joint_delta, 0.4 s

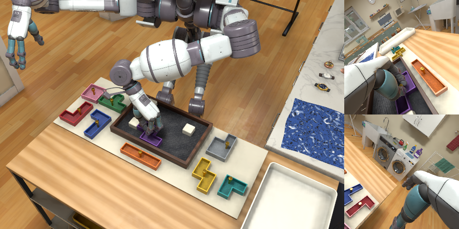R joints 134 69 -59 99 -99 96 -153, 715 -454 316, 0 0 -100, 100 0 0, 119, tips 21 -14 152, 30 130 154, 6 130 155. L joints 151 14 -114 95 -89 104 -35, 755 9 74, 3 3 -100, -31 -95 -3, 3, tips 21 -46 153, 34 -67 155, 9 -73 154. Torso joints 290. Base. Camera 1501 301 1092, -63 -16 -76, -27 96 2

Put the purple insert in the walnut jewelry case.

Rt500500500i500500500 L497499499500497498502497t500494498i499501499m500503499
